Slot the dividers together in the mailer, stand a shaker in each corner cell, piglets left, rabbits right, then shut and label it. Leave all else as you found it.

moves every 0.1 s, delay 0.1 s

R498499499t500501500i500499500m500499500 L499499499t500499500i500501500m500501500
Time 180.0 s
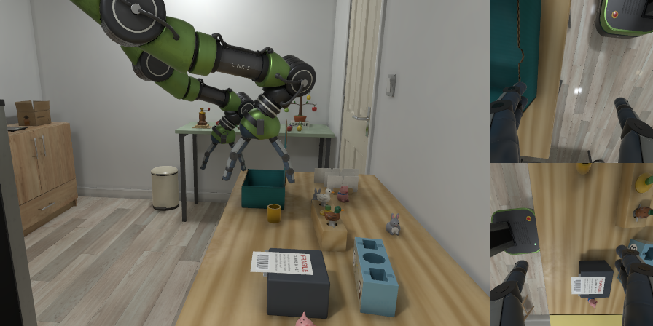C515 R512558440500600500600500501126t500425646i512574647m488574647e454477404 L482583557500600500400500500126t500575645i512426647m488426647e433494512

R500498497502505501500t500509500i500491500m500491500 L503496499501497497500t500491500i500509500m500509500
R504496494504512502500t500512500i500488500m500488500 L510492499502493494500t500488500i500512500m500512500
R509493489507521503500t500511499i500489499m500489499 L520485499504486488500t500489500i500511500m500511500
R513491486510529505500t500510499i500490499m500490499 L530478498506479482500t500489500i500511500m500511500
R515488482513535507500t500511500i500489500m500489500 L536469497506472478500t500489500i500511500m500511500
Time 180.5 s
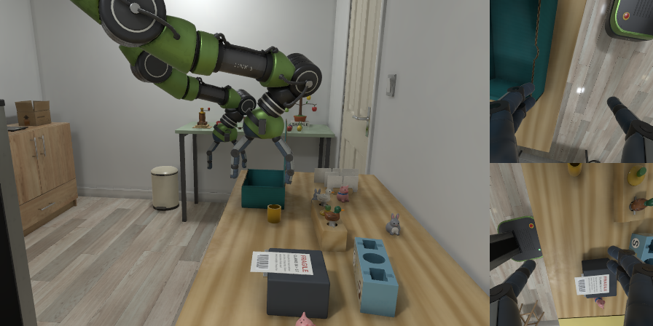C515 R514557439498600505599503485105t500438646i512560647m488560647e455477402 L487581557508600503401508490106t500562646i512439647m488439647e431495511

R515486480515537509500t500512500i500488500m500488500 L539463495505468476500t500489500i500511500m500511500
R514483478516537511500t500512500i500488500m500488500 L539456494503466476500t500489500i500511500m500511500
R513481477516536512500t500512500i500488500m500488500 L538452492500465476500t500489500i500511500m500511500
R513478475517535513500t500512500i500488500m500488500 L537446491497464478500t500489500i500511500m500511500
R511476473518534515500t500512500i500488500m500488500 L536442489494463480500t500489500i500511500m500511500
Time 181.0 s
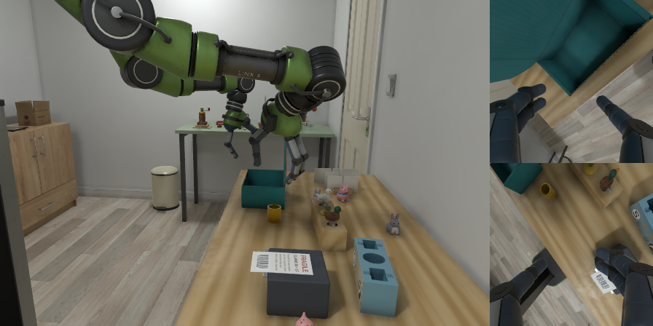C515 R521550431492595529576524440069t500456645i512543647m488543647e456481388 L504564556535591520425540448072t500545646i512456647m488456647e425499507

R510472470520533516500t500512500i500488500m500488500 L535438487491463482500t500489500i500512500m500512500
R509469467521532517500t500512500i500488500m500488500 L534435485488464484500t500488500i500512500m500512500
R508466464523530517500t500512500i500488500m500488500 L534433484486464486500t500488500i500512500m500512500
R507465463524529518500t500506500i500496500m500496500 L534434483484464487500t500487500i500513500m500513500
R506464462525528518500t500510497i500492498m500492498 L538442480485463488500t500494498i500505499m500505499
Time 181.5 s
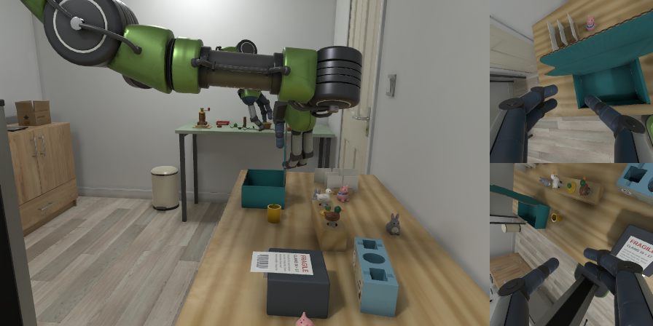C515 R525538419491580559533558426034t500474646i512525647m488525647e451487374 L520537551543585529473543414037t500527646i512473647m488473647e426499506

R505463462525528519500t500504500i500496500m500496500 L543455478487462489500t500483494i500514496m500514496
R504463462526526519500t500503500i500496500m500496500 L548472477490461489500t500495499i500504499m500504499
R504462461527525519500t500505499i500496499m500496499 L551489476494460488500t500487496i500510497m500510497
R503462461528524519500t500518493i500486496m500486496 L552501476498461487500t500504502i500498501m500498501
R503462460529523519500t500504499i500497499m500497499 L550509478500464486500t500506503i500497502m500497502
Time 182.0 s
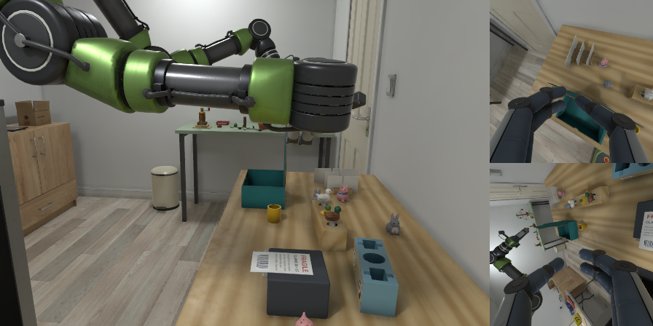C515 R529522404501551586486585449019t500483644i512518645m488518645e443493364 L539523542538584540531529410009t500512642i512486644m488486644e435495504

R503462460530522519500t500508497i500493498m500493498 L542510481500470486500i500495502m500495502
R503462461531520519500t500489505i500506503m500506503 L532509485500478488500
R502463462531518518500t500491504 L519506490500487491500
R501465465531516517500t500491503 L509503495t500501500
R501470470527513514500 L502501499
